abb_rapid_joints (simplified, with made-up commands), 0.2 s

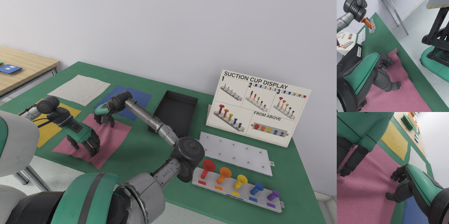R joints 84 49 -69 104 86 -60 -21, 546 -86 16, 11 -2 -99, 35 94 2, 46, tips 15 16 124, 21 77 125, 4 77 125, -12 77 121, -28 80 109. L joints 65 25 -52 110 86 -89 -39, 393 -34 15, 0 -1 -100, 36 93 -1, 60, tips 15 -11 124, 21 -87 126, 4 -86 125, -12 -84 122, -28 -85 109. Torso joints 162. Base. Camera -13 -300 619, 74 -11 -67, -4 -99 11
T_ROB_R: MoveAbsJ [83.6,49.0,-69.5,104.0,85.6,-60.3,-20.8], v10, fine, tool0;
T_ROB_R: g_MoveTo 45.8;
T_ROB_R: Set_thumb [15.0,16.5,124.4];
T_ROB_R: Set_index [20.9,77.3,125.4];
T_ROB_R: Set_middle [4.3,77.3,125.2];
T_ROB_R: Set_ring [-12.2,77.5,121.5];
T_ROB_R: Set_little [-27.7,79.6,108.9];
T_ROB_L: MoveAbsJ [64.5,24.7,-51.8,110.4,85.6,-88.8,-38.5], v10, fine, tool0;
T_ROB_L: g_MoveTo 60.0;
T_ROB_L: Set_thumb [15.3,-11.4,124.0];
T_ROB_L: Set_index [20.6,-87.3,125.6];
T_ROB_L: Set_middle [4.0,-85.6,125.4];
T_ROB_L: Set_ring [-12.3,-83.6,121.6];
T_ROB_L: Set_little [-27.7,-85.1,109.4];
Set_torso [162.0];
Set_base [0.0,0.0,0.0];

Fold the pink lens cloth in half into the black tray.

T_ROB_R: MoveAbsJ [83.0,49.1,-69.6,103.7,85.7,-59.5,-21.3], v20, fine, tool0;
T_ROB_R: g_MoveTo 43.4;
T_ROB_R: Set_thumb [15.9,19.1,124.4];
T_ROB_R: Set_index [20.9,77.2,126.2];
T_ROB_R: Set_middle [4.3,77.4,125.9];
T_ROB_R: Set_ring [-12.2,77.7,121.5];
T_ROB_R: Set_little [-27.6,79.8,108.9];
T_ROB_L: MoveAbsJ [64.6,24.6,-51.9,110.2,85.5,-88.9,-38.6], v10, fine, tool0;
T_ROB_L: g_MoveTo 46.7;
T_ROB_L: Set_thumb [15.3,-20.7,123.5];
T_ROB_L: Set_index [21.0,-85.1,125.5];
T_ROB_L: Set_middle [3.9,-82.2,124.5];
T_ROB_L: Set_ring [-12.3,-81.2,121.6];
T_ROB_L: Set_little [-27.7,-83.0,109.4];
Set_base [-0.2,0.1,0.0];
